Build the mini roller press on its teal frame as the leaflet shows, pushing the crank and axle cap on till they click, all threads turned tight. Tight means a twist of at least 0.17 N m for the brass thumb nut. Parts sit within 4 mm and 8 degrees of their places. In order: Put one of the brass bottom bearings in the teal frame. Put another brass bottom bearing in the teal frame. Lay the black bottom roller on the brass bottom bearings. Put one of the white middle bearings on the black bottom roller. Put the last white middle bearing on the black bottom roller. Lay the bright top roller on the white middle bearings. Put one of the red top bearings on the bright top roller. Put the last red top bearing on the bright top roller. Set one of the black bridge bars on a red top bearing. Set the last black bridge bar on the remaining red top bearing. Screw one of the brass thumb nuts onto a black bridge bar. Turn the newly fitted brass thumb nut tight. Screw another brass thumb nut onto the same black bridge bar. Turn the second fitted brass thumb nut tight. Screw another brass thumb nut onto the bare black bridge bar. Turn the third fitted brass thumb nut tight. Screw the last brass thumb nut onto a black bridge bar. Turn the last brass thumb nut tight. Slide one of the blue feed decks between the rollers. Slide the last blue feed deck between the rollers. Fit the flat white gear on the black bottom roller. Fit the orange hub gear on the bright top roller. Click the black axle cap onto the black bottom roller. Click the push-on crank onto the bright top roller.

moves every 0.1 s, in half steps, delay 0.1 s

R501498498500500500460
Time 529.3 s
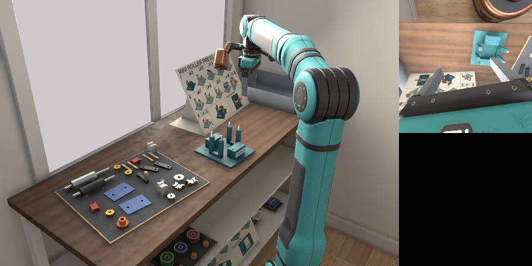C529 R547630568500600500461500408110

R490500485500500500460
R476506465500500500460
R455514439500502500460
R439522418500504500471
R427528404
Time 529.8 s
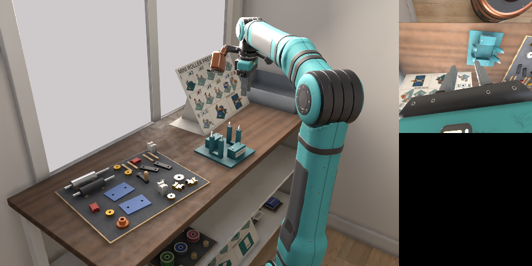C529 R542631562500600500460500408033

R424530397502504501500
R422532396
R422534396501504503500
R420534395499504502500
R419534397499504502500
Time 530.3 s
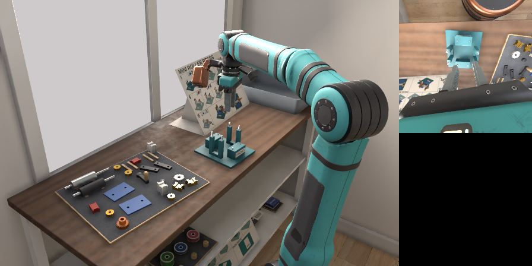C529 R525639541501600501458501409033

R419536397499504502500
R422538396499504502500
R422540396499504502500
R423540399499504502500
R423542399499504502500
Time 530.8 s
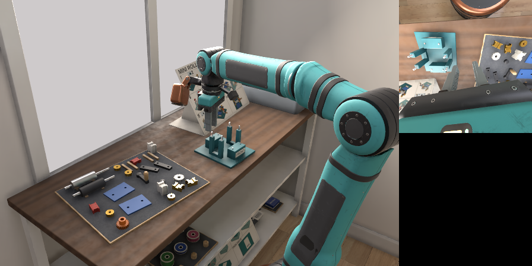C529 R508647519501600501455501411033

R423544399499504502500
R423548402499504502500
R425552403499504502500
R428558409499504502500
R436560416499504502500
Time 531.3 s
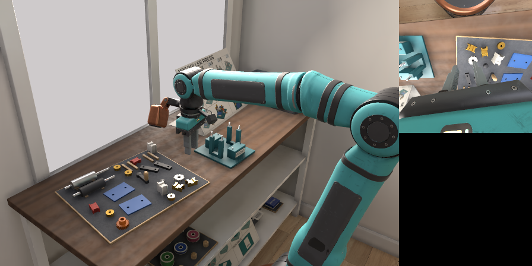C529 R490659496501600501452501412033

R450558436499504502500
R468554456
R482540475
hold
hold
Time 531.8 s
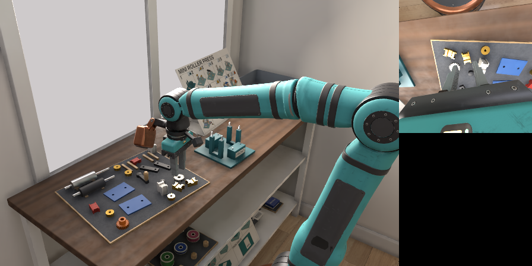C529 R483669487501600500450501413033

hold
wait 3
R503496499
hold
hold
hold
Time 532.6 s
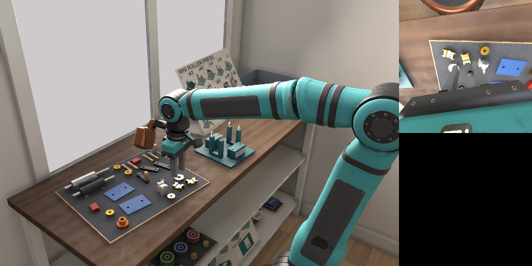C529 R483669487500600500450500413033

R501500498
R501514498
R501530498500498500500
R501544498
R501548498
R503544499500498500500
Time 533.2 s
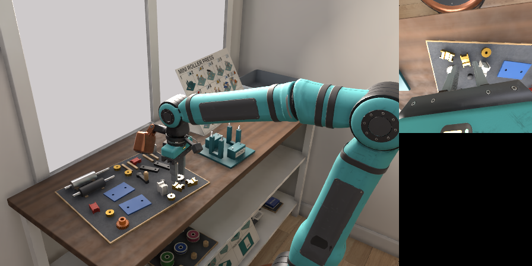C529 R483675487500600500451500413033

R502538501
R503534499
R501530498
R501518498
hold
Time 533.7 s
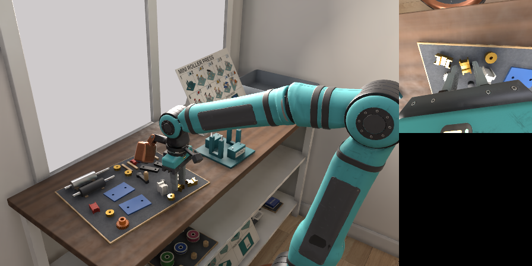C529 R483683487501600500452500412033

hold
R501498498500500500467
hold
hold
hold
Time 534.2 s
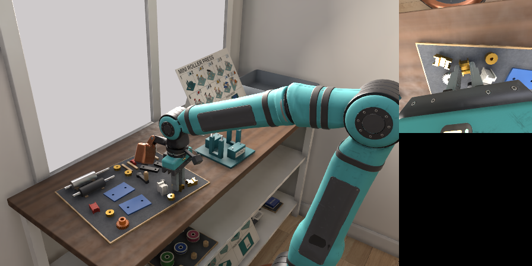C529 R483684487501600500452500412021

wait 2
R504474505
R509450512
R526428534500504500500
R544422556500506500500
R558424578500508500500
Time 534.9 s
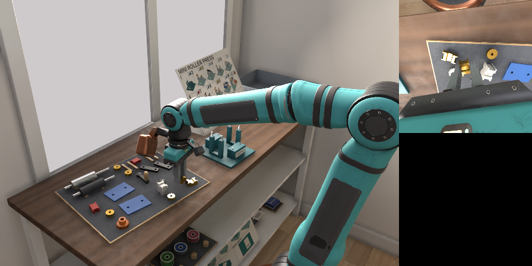C529 R485676490500600500451500413021

R567430591500508500500
R572438598501510498500
R576442600501510498500
R576446603503510499500
R578450604503508499500
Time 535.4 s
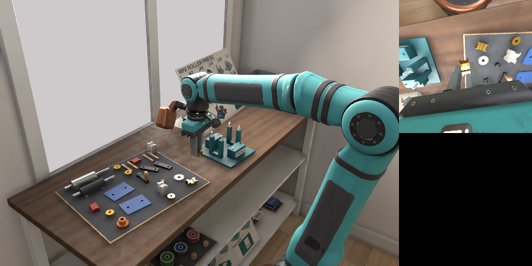C529 R501661512500600499445499417021

R580456605501508498500
R580460608501508498500
R580466608501510498500
R580468608502510497500
R582474609502510497500
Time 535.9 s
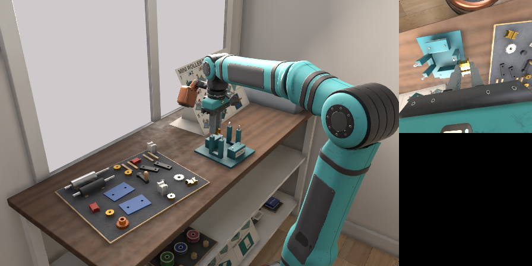C529 R516653532499600499440499420021

R579480609501508498500
R576494603501508498500
R569508592501508498500
R553522568
R535532544
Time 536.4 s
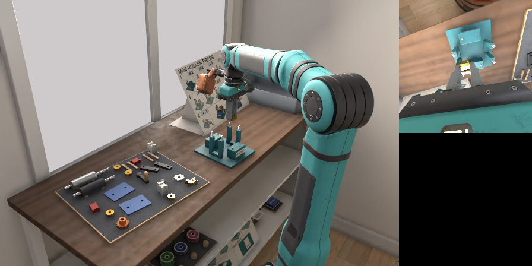C529 R531652554500600499435500424021

R517524522
hold
hold
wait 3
R500498496
hold
